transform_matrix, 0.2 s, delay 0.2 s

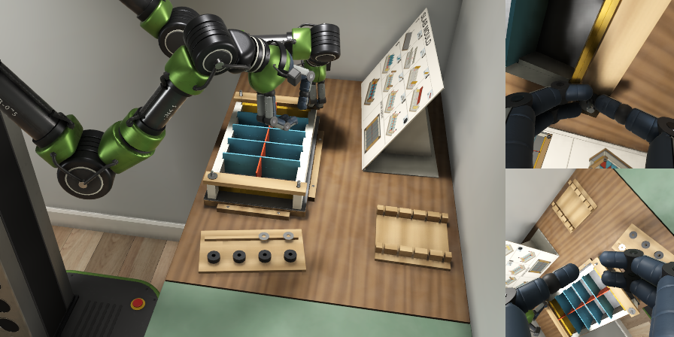R 659 -72 1211, 46 9 -88, -54 -77 -36, 21, tips 0 -19 130, 12 18 131, -12 19 131. L 658 386 940, -1 3 -100, -34 94 3, 8, tips 0 14 130, 12 -6 130, -12 -15 131. Base. Camera 731 -963 1833, -13 75 -64, 99 17 0
right matrix: 0.710 -0.536 0.458 0.659 -0.637 -0.766 0.091 -0.072 0.301 -0.356 -0.885 1.211; gripper: 0.021; thumb: 0.000 -0.019 0.130; index: 0.012 0.018 0.131; middle: -0.012 0.019 0.131
left matrix: -0.942 -0.336 -0.007 0.658 -0.336 0.941 0.031 0.386 -0.004 0.032 -0.999 0.940; gripper: 0.008; thumb: 0.000 0.014 0.130; index: 0.012 -0.006 0.130; middle: -0.012 -0.015 0.131
base: 0.000 0.000 0.000

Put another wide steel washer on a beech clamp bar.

right matrix: 0.614 -0.638 0.465 0.676 -0.730 -0.683 0.027 -0.159 0.300 -0.356 -0.885 1.205; thumb: 0.000 -0.020 0.130; index: 0.012 0.018 0.130
left matrix: -0.960 -0.278 -0.007 0.657 -0.278 0.960 0.030 0.373 -0.001 0.031 -1.000 0.969; gripper: 0.022; thumb: 0.000 0.020 0.129; index: 0.012 -0.018 0.130; middle: -0.012 -0.020 0.131
